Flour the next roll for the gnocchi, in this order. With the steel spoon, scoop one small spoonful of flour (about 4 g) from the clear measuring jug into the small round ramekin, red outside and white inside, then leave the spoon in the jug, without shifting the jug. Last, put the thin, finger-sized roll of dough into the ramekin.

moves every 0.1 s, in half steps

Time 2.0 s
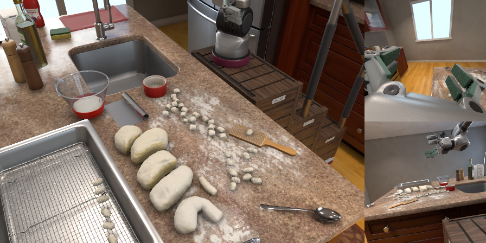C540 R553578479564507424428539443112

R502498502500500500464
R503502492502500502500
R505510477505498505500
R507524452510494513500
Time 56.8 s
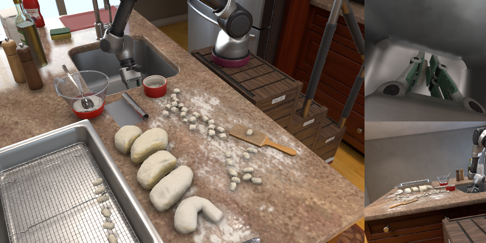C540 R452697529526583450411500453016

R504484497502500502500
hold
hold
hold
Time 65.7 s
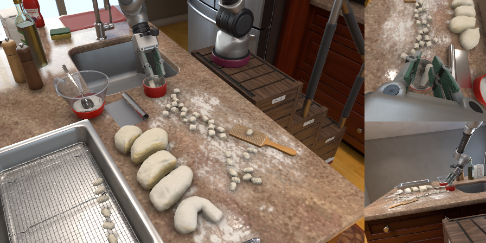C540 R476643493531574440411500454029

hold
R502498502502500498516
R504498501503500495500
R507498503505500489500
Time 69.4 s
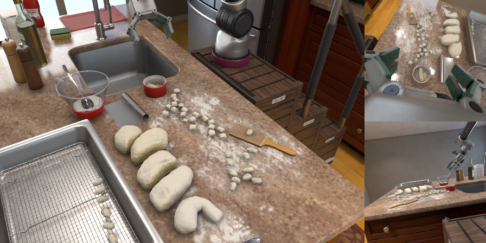C540 R476613499533571438411500454112

hold
hold
hold
hold
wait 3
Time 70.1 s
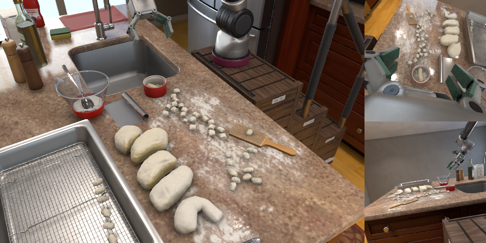C540 R476613499533571438411500454112

hold
hold
hold
hold
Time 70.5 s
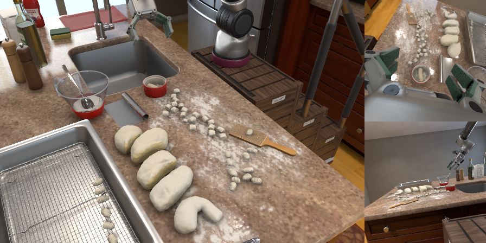C540 R476613499533571438411500454112

hold
hold
hold
hold
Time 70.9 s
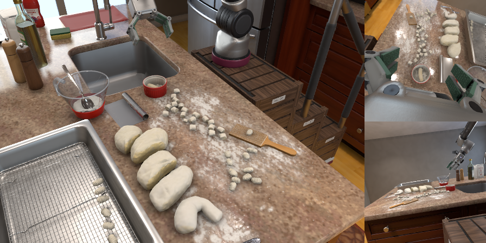C540 R476613499533571438411500454112

done
